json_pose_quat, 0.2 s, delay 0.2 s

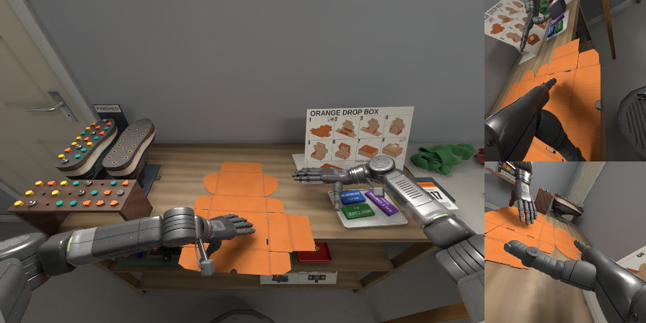R 513 -275 838, -5 38 -92, 35 87 34, 96, tips 119 16 56, 27 145 95, 4 153 102, -18 144 98, -39 125 83. L 326 56 815, -4 6 -100, -54 84 7, 96, tips 18 28 116, 27 -146 94, 4 -153 102, -17 -145 97, -38 -123 85. Base. Head 0 42. Camera 90 -1 1408, 72 0 -69, 0 -100 0
{"right": {"position": [0.513, -0.275, 0.838], "rotation": [0.060, -0.168, -0.966, -0.185], "gripper": 0.096, "thumb": [0.119, 0.016, 0.056], "index": [0.027, 0.145, 0.095], "middle": [0.004, 0.153, 0.102], "ring": [-0.018, 0.144, 0.098], "little": [-0.039, 0.125, 0.083]}, "left": {"position": [0.326, 0.056, 0.815], "rotation": [0.011, 0.284, -0.958, -0.035], "gripper": 0.096, "thumb": [0.018, 0.028, 0.116], "index": [0.027, -0.146, 0.094], "middle": [0.004, -0.153, 0.102], "ring": [-0.017, -0.145, 0.097], "little": [-0.038, -0.123, 0.085]}, "base": [0.000, 0.000, 0.000], "head": [0.002, 0.731]}

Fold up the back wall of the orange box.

{"right": {"position": [0.512, -0.274, 0.834], "rotation": [0.059, -0.168, -0.966, -0.186], "thumb": [0.119, 0.026, 0.053], "ring": [-0.017, 0.144, 0.098]}, "left": {"position": [0.327, 0.055, 0.811], "rotation": [0.012, 0.286, -0.958, -0.035], "thumb": [0.017, 0.032, 0.114], "index": [0.027, -0.144, 0.096], "little": [-0.039, -0.124, 0.084]}}
